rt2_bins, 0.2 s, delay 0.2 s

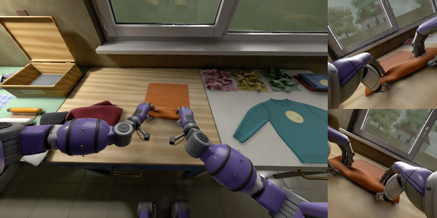R 483 -77 807, 50 16 -85, 87 -7 49, 32, tips 15 22 125, 21 69 126, 4 69 126, -12 71 121. L 505 66 806, 44 -28 -85, -86 15 -49, 32, tips 15 -23 125, 21 -69 126, 4 -71 126, -13 -71 121. Base. Head 0 53. Camera 164 0 1294, 61 0 -79, 0 -100 0

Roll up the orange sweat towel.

0 129 128 127 128 128 128 215 128 130 128 128 124 128 128 125 128 128 125 128 129 128 127 128 128 128 214 128 126 128 129 131 128 128 131 128 128 131 128 128 128 128 128 128
